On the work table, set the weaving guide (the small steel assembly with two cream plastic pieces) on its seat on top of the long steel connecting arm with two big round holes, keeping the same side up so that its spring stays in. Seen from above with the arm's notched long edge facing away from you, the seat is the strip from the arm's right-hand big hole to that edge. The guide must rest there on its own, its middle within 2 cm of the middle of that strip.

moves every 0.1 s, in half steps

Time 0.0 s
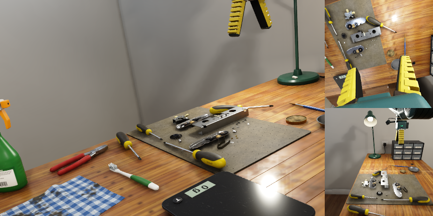C516 R555528480500600500583500555092e493483440

R500500500500500500486
R491506505
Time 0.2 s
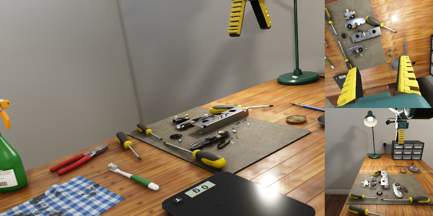C516 R555528480500600500583500555086e493483440

R479518513500502500500
R460534527500504500500
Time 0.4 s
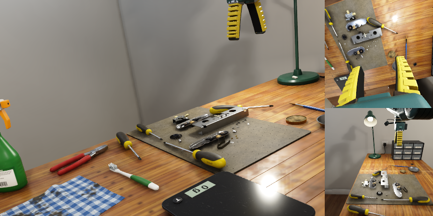C516 R552531482500600500584500554078e492483439

R441546539500506500500
R430554544500506500500
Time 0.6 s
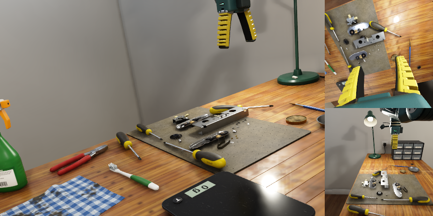C516 R545536487500600499585500552078e491484436

R428558545500506500500
R428558546502506501500
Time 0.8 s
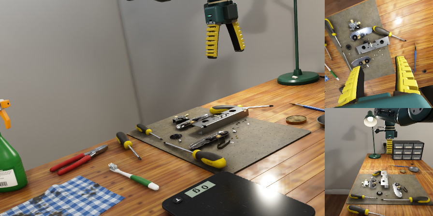C516 R537543491501600499586500550078e490486434

R426558547502506501500
R428556546502506501500
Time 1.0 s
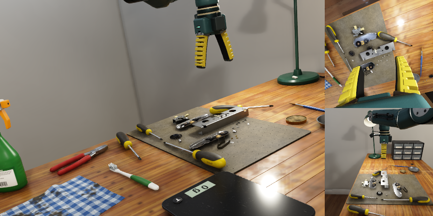C516 R529549496500600499587500549078e490487433

R428556546502506499500
R429556548502506499500
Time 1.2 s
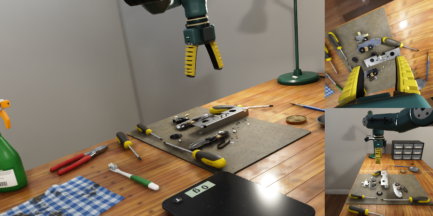C516 R521555501501600499589499547078e491488433

R427558549501506502500
R428558546501506502500
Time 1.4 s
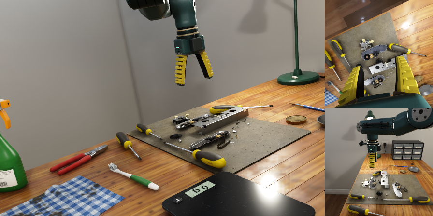C516 R513561507501600499590500545078e492490435

R430560546502506501500
R437564542502506501500
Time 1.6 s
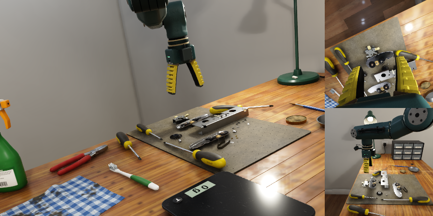C516 R508566510501600499590500543078e493492439

R446566537502506501500
R463558524502506501500
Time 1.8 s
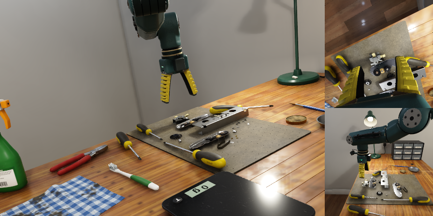C516 R501575515501600499591500541078e492494443

R483544511
R495530506
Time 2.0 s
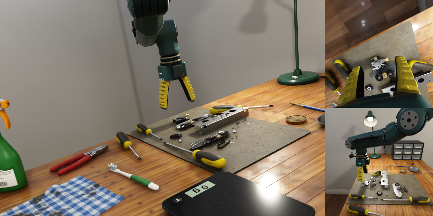C516 R499580515500600500592500540078e492496445

R499516502
R500506500
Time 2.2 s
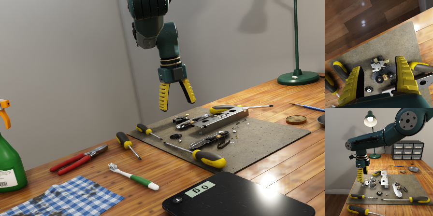C516 R499581516500600500592500540078e492496446

hold
R500502500
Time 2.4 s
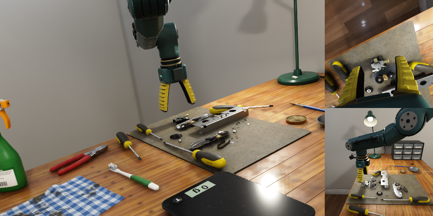C516 R499581515500600500592500540078e492496446

hold
hold
hold
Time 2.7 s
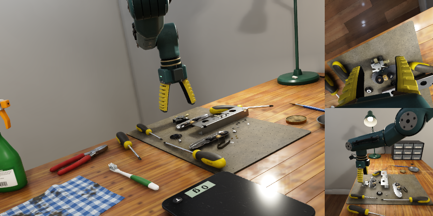C516 R499581515500600500592500540078e492496446

R500508500
R500516500
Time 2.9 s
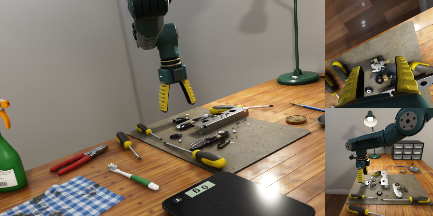C516 R499582515500600500592500540078e492496446

R501526502500502500500
R499530502
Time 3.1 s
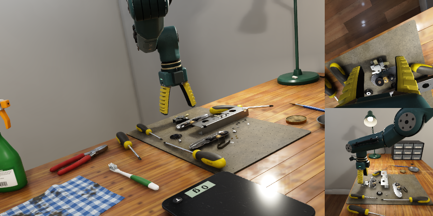C516 R499583516500600500592500539078e492497447

R498530501
R500526500
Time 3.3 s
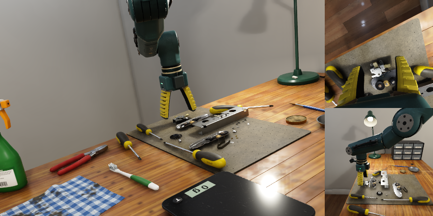C516 R499588516500600500592500539078e492498449

R500518500
R500508500500500500472
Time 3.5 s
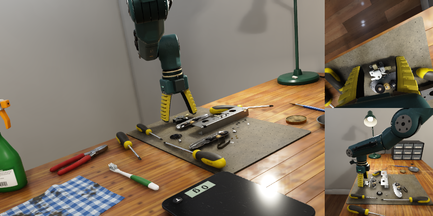C516 R499590516500600500592500539078e491498449

R500504500
R500504500
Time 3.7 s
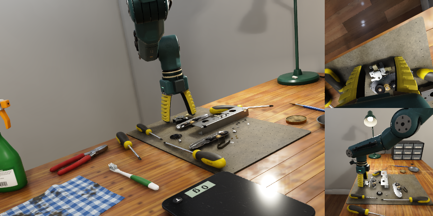C516 R499590516500600500592500539068e491498450

hold
hold
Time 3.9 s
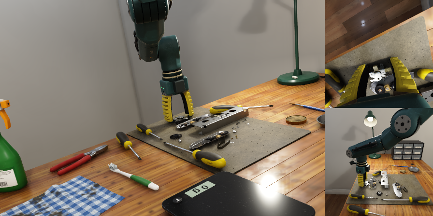C516 R499591516500600500592500539055e491498450

hold
hold
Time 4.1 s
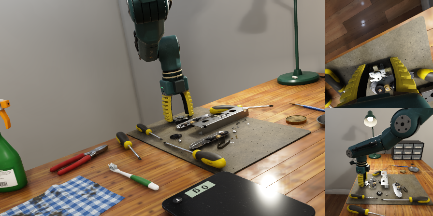C516 R499591516500600500592500539055e491498450

hold
R500488500500500500506
